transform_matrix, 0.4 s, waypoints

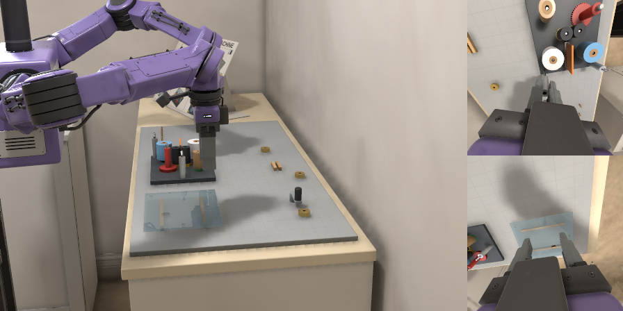R 443 -342 144, 0 0 -100, -10 -99 0, 58. L 503 39 125, -4 2 -100, -90 44 5, 15. Base. Camera 230 -1585 574, 20 93 -32, 98 -22 -2
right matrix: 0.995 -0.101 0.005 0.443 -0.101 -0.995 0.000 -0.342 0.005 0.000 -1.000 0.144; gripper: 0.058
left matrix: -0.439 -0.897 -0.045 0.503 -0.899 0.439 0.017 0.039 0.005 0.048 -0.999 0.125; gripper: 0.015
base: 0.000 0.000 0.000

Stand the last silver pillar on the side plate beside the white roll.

right matrix: 0.995 -0.101 0.004 0.443 -0.101 -0.995 0.000 -0.342 0.004 0.000 -1.000 0.143
left matrix: -0.439 -0.898 -0.010 0.501 -0.898 0.439 -0.006 0.040 0.010 0.006 -1.000 0.123; gripper: 0.008
